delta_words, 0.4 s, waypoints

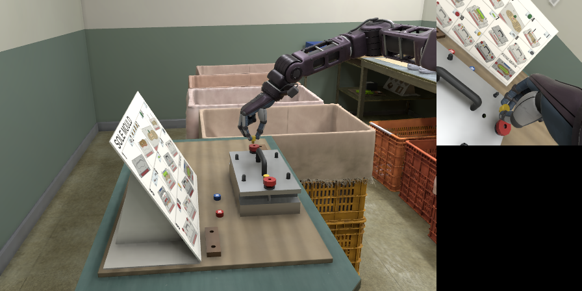R 88 348 1046, 0 100 -2, -100 0 -7, 7, tips 12 29 104, 20 49 105, 5 49 105, -8 36 47, -18 35 43. Base. Camera 483, -1 34 94, 100 2 0

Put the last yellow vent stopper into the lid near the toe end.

R right 10 down 32 near 13 tipleft 1 close 7t501510497i499493497m500496498r500500500l500500500
